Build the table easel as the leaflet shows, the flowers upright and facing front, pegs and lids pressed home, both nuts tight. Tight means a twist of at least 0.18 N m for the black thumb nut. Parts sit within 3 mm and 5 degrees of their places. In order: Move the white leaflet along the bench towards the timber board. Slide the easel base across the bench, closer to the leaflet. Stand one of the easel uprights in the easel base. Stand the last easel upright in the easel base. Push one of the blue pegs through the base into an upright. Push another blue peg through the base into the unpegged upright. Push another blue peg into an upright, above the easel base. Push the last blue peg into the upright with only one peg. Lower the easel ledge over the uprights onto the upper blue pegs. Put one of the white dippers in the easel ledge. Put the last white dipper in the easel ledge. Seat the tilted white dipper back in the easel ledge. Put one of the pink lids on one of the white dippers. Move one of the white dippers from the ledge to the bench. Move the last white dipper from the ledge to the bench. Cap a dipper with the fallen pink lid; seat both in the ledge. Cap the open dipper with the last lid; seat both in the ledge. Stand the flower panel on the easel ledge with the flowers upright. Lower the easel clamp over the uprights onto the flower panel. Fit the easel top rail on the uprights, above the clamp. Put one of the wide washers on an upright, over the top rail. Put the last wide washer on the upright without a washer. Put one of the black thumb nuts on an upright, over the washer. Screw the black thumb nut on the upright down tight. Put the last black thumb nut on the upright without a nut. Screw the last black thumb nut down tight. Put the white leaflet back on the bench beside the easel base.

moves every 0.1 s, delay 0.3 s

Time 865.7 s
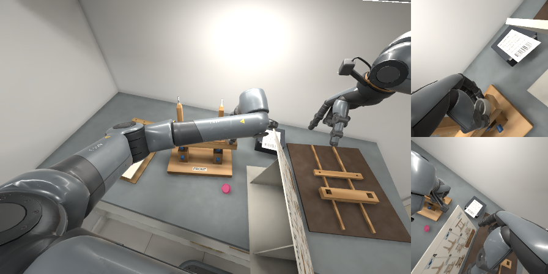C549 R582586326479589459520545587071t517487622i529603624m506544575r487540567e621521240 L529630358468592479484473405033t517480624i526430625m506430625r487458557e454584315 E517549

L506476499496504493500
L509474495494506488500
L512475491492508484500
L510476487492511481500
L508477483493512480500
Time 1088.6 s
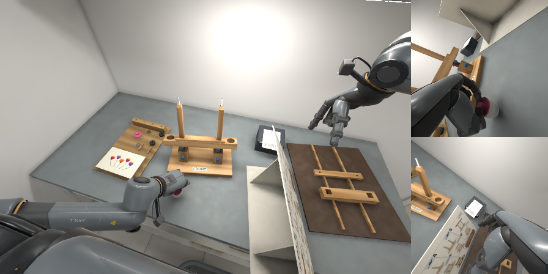C549 R582586326479589459520545587071t517487622i529603624m506544575r487540567e621521240 L475657318486596524421504439002t516468608i525444609m506456568r487458560e384576266 E517549

L524492511496501498500
L536494516494501496500e518517529
L545494520491501496500r500500501e525521536
L551491521490500496500i500504498e532522539
L552483519489499496500t501496499m500500499r500500499
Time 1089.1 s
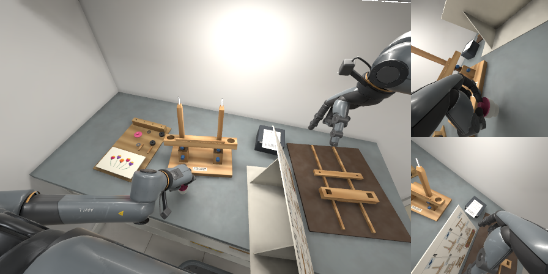C549 R582586326479589459520545587071t517487622i529603624m506544575r487540567e621521240 L483654322489597520420503440002t516468608i525444609m506456568r487458560e386578271 E517549

L548475517490497498500i500505497m500500498r500500498
L543465515491495500500t501495498m500500497r500499497
L538458514492493502500t501494498i500506497m500500497
L533455517493490504500m500499498r500499498
L530453521495488506500t501496499i500504498
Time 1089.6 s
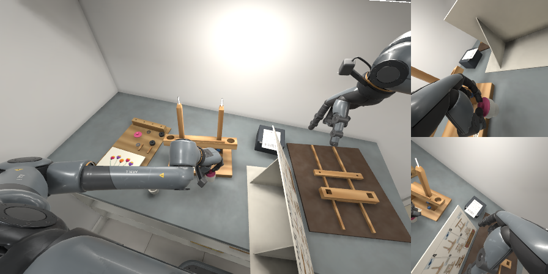C549 R582586325479589459520545587071t517487622i529603624m506544575r487540567e621521240 L509645331494600501421496438002t516468608i525445609m506456567r487458559e403587292 E517549

L528456527498486508500
L526461533499484509500t501497499m500500501r500501501
L521470537501481509500i500503498m500501502r500501502
L515481539504480509500m500501503r500501503e542481518
L505494536506479508500
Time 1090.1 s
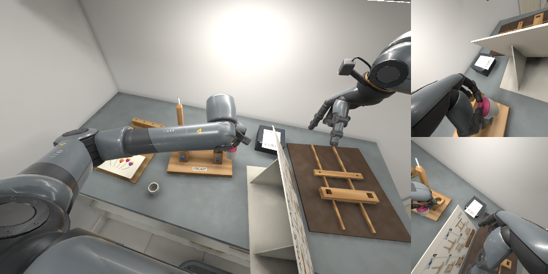C549 R582586326479589459520545587071t517487622i529603624m506544575r487540567e621521240 L526621342484598489438481424002t515468608i525445609m506455564r486457557e427585310 E517549

L495504530508480506500i500504498r500500501
L489512521508483505500t502496498m500500499r500500499
L488514513506487504500t502495498i500505497m500500498
L492512506504492502500t501496498r500499498
L496508502t501498499i500503498r500500499
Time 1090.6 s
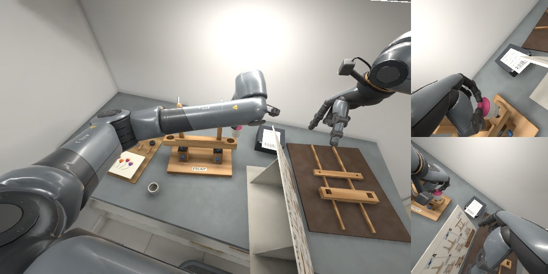C549 R582586326479589459520545587071t517487622i529603624m506544575r487540567e621521240 L530616361474596489473482405002t515468608i525445609m506456567r487458560e447577319 E517549

L498504500501499500500m500500501r500500501
Lm500500502r500501502
hold
hold
hold
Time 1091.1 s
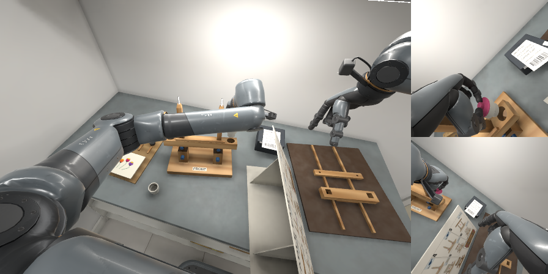C549 R582586326479589459520545587071t517487622i529603624m506544575r487540567e621521240 L527620364472596491484486402002t516469608i525445608m506456566r487458559e448579318 E517549

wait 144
L500501498
L501503497500500501500
L501505496
L501506495499501501500
L500506495499501501500
L500505497
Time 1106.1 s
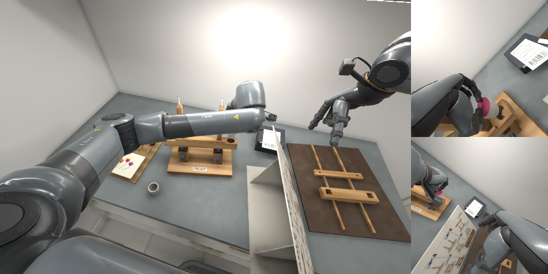C549 R582586326479589459520545587071t517487622i529603624m506544575r487540567e621521240 L527621363472595491484486402002t516469608i525445608m506456567r487459560e449579318 E517549

L500503499
hold
hold
hold
hold
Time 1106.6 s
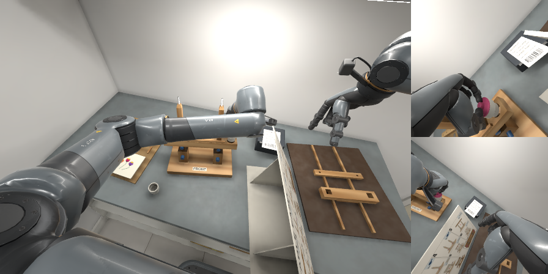C549 R582586326479589459520545587071t517487622i529603624m506544575r487540567e621521240 L527624361471595491484485402002t516469608i525445608m506456567r487459560e449581317 E517549

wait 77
L499500500
L499501500
L499502499
L500504499501500500500
L500505498
L500506498
L500507498
L500507498
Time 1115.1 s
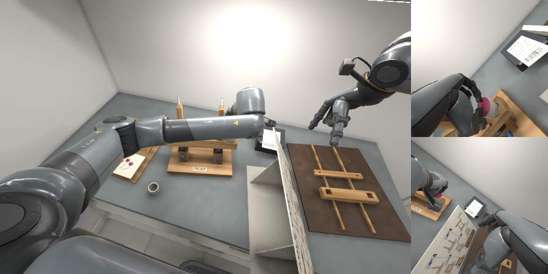C549 R582586326479589459520545587071t517487622i529603624m506544575r487540567e621521240 L527625361471595491484486402002t516469608i525445608m506456567r487459560e448581317 E517549

L499506498
L499506499
L500505499
L500503499
hold
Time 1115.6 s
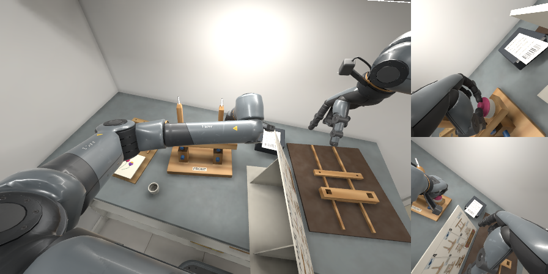C549 R582586326479589459520545587071t517487622i529603624m506544575r487540567e621521240 L527629360471595491484486402002t516469608i525445608m506456567r487459560e448583316 E517549

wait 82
Lm500500501r500500501
hold
hold
hold
hold
Li500502499m500500501
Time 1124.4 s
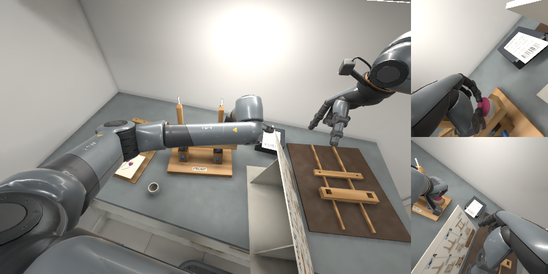C549 R582586326479589459520545587071t517487622i529603624m506544575r487540567e621521240 L527630360471595491484486402002t516469607i525445608m506456568r487459561e448583316 E517549

Lr500500501
hold
Lm500500501
Lt501498500
hold
Lm500500501r500501501
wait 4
Lt500499500i500501500
Lt500501500i500499500
hold
Lt500502500i500498500
Lt500503500i500497500
Lt500505500i500494500
Lt501508501i501491500m500500502r500500502
Lt502506500i501494500m500500503r500500503
Lt502504500m500500503r500500503
Lt502502500m500500503r500500502
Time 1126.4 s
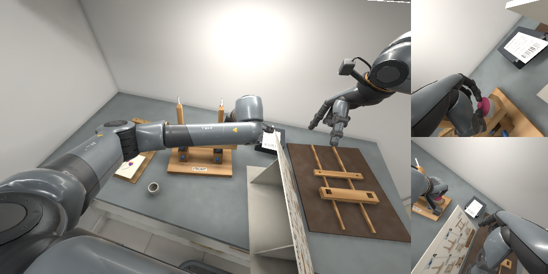C549 R582586326479589459520545587071t517487622i529603624m506544575r487540567e621521240 L527630360471595491484486402007t515472607i525440609m506456570r487460563e448583316 E517549

hold
Lt501500500r500500501
hold
Lt501499500
hold
Lt500499501
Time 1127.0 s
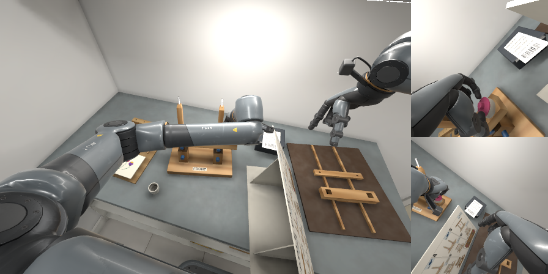C549 R582586326479589459520545587071t517487622i529603624m506544575r487540567e621521240 L527630360471595491484486402016t518478607i526434609m506456575r487460566e448583316 E517549

hold
Lt499499501
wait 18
L500500500t499501500
L501498500
L502494501
L503490501t500499500e503493504
L504488501t501497500
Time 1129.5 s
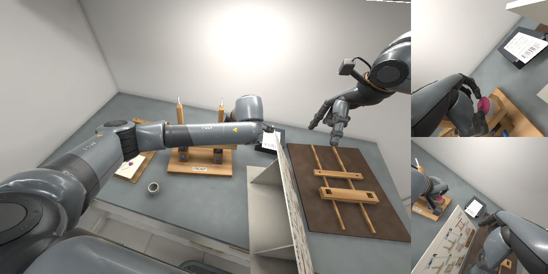C549 R582586326479589459520545587071t517487622i529603624m506544575r487540567e621521240 L527630360471595491484486402014t517475608i526434609m506456575r487460567e448583316 E517549

L504487501
L503489501
L502493500
L501497500
hold
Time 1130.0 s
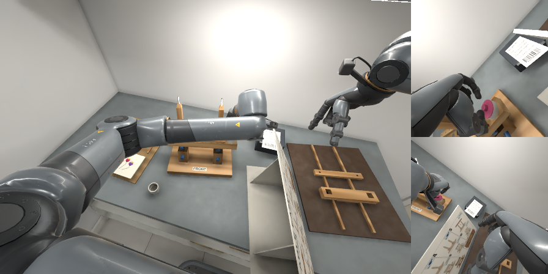C549 R582586326479589459520545587071t517487622i529603624m506544575r487540567e621521240 L528625360471595491484486402012t517474608i526434609m506456575r487460567e450580318 E517549

hold
hold
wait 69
L502497505499500499500t500501500i500499500
L503494512498500497500
L504489524497500493500i500499500
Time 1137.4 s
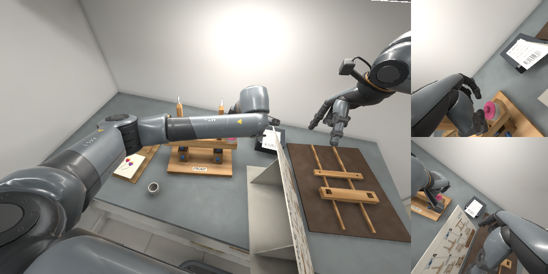C549 R582586326479589459520545587071t517487622i529603624m506544575r487540567e621521240 L529623361471595491484486402012t517473608i526434609m506456575r487460567e450580318 E517549

L503485534496500489500
L495481541497500486500
L485481544498500484500
L471483541499500485500
L459486534501500487500e463497496
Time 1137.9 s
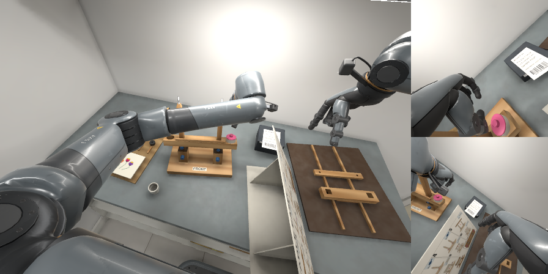C549 R582586326479589459520545587071t517487622i529603624m506544575r487540567e621521240 L531619370480597487482483403013t517474608i526433609m506456575r487460567e451577319 E517549

L450490527503499488500e455499492
L446494520504498490500
L444498515505498492500
L444501512506498493500
L444504510507497494500
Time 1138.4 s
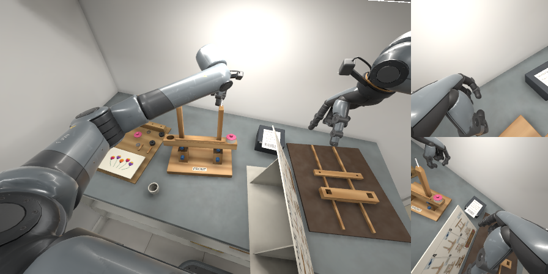C549 R582586325479589459520545587071t517487622i529603624m506544575r487540567e621521240 L515611390506599486478487403013t517474608i526433609m506456575r487460567e436575318 E517549

L443506509507496494500
L443509508507496495500
L444512506508495496500e466499472
L446517504509494496500
L449521503508493497500
